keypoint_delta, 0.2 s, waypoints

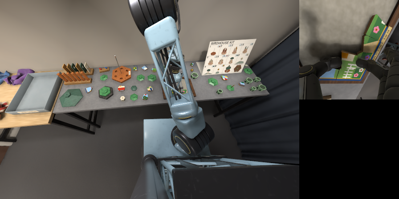R 214 772 509, 7 97 -24, 35 -25 -90, 34, tips 0 -30 158, 30 99 173, 0 27 161, -30 101 174. Base. Head -2 63. Camera 802, 0 89 45, 100 0 0

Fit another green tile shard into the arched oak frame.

R499504499506497486495504513t500503499i500500500m500495498r500500500 B500500500 E501500
